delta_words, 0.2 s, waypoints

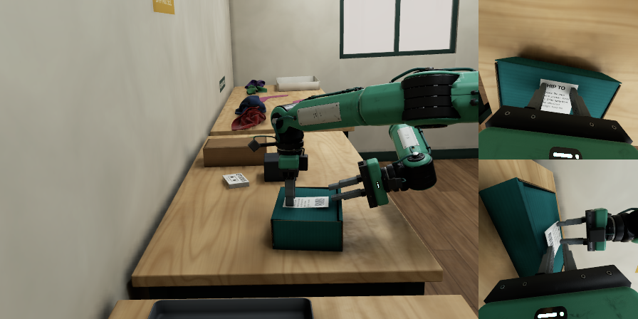R 221 410 1140, -95 26 17, -26 -97 4, 18. L 110 427 1161, -1 100 0, 17 0 98, 48. Base. Camera 1316, -1 26 96, 100 5 0

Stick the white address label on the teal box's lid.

R right 29 up 14 near 6 tipaway 0 open 12 L right 1 down 5 tipaway 0 open 1 B500500500
